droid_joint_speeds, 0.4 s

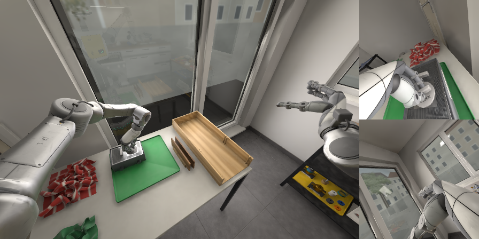R joints -14 131 -23 144 -27 -80 -146, 524 -396 513, 94 29 -17, 33 -87 37, 104, tips 9 -10 133, 25 112 135, 7 113 135, -11 113 131. L joints 79 36 -108 50 -81 95 -17, 633 295 89, -1 3 -100, 71 -70 -3, 7, tips 16 -38 134, 27 -60 136, 8 -61 135, -11 -46 60. Torso joints 791. Base. Camera 139 -2 721, 77 0 -63, 0 -100 0

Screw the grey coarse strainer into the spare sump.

[-0.01, 0.00, 0.01, -0.01, 0.00, 0.00, 0.00, 0.00, 0.000, 0.000, 0.000, 0.000, 0.000, 0.000, 0.000, 0.000, 0.000, 0.000, 0.000, 0.000, 0.26, 0.24, -0.26, 1.01, -0.88, -0.65, -0.73, 1.00, 0.000, 0.000, 0.000, 0.000, 0.000, 0.000, 0.000, 0.000, 0.000, 0.000, 0.000, 0.000, 0.000, 0.000, 0.000, 0.000]
